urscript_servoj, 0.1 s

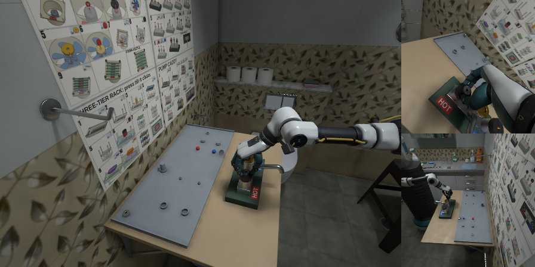R joints 1 47 95 44 -58 4, 458 -478 129, 0 -1 -100, 100 1 0, 25, tips 15 27 124, 24 67 126, 6 67 125, -10 39 63, -21 38 56. Torso joints 412. Base. Camera 560 57 638, 9 -83 -55, -100 -8 -3
servoj([0.0257, 0.8241, 1.6610, 0.7754, -1.0092, 0.0655])
rq_move(188)
set_thumb([0.015, 0.027, 0.124])
set_index([0.024, 0.067, 0.126])
set_middle([0.006, 0.067, 0.125])
set_ring([-0.010, 0.039, 0.063])
set_little([-0.021, 0.038, 0.056])
set_torso([0.412])
set_base([0.000, 0.000, 0.0000])

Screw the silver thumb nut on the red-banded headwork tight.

servoj([0.1072, 0.8756, 1.5453, 1.1191, -1.0541, -0.4238])
set_thumb([0.014, 0.027, 0.124])
set_ring([-0.010, 0.040, 0.065])
set_little([-0.021, 0.038, 0.058])
set_base([0.000, 0.000, -0.0003])
